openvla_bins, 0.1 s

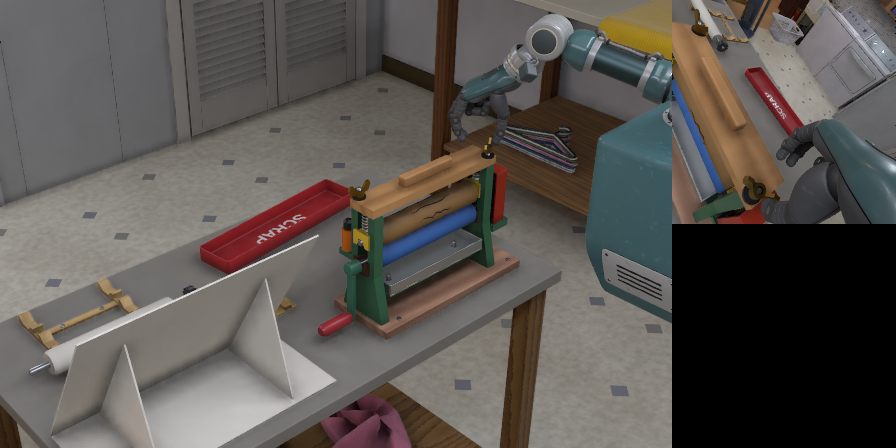R 259 -160 1912, 0 86 52, -95 -16 25, 46, tips 17 16 125, 23 76 125, 6 77 125, -10 40 66, -21 39 59. Base. Camera 1116, -1 -86 -51

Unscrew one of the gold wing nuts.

132 131 124 128 128 128 120 127 128 127 128 128 128 128 128 128 128 128 128 128 128 128 128 128 128
